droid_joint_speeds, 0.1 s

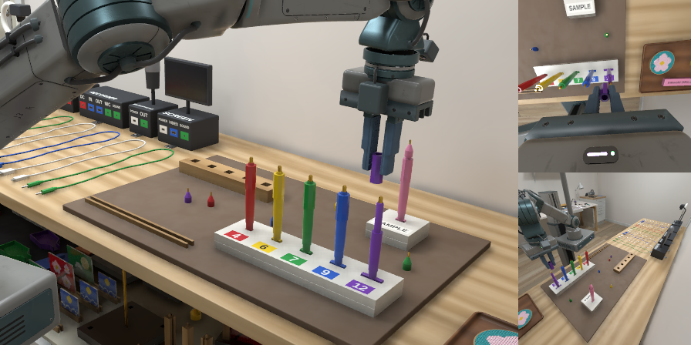R joints -90 -54 -110 65 -49 90 -18, 377 -520 1011, -1 1 -100, -23 -97 -1, 16. Torso joints 447. Camera -398 -722 1281, 84 41 -35, 45 -89 3

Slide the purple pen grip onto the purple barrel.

[-0.04, -0.04, -0.02, -0.06, -0.02, 0.00, -0.02, 1.00, 0.000]
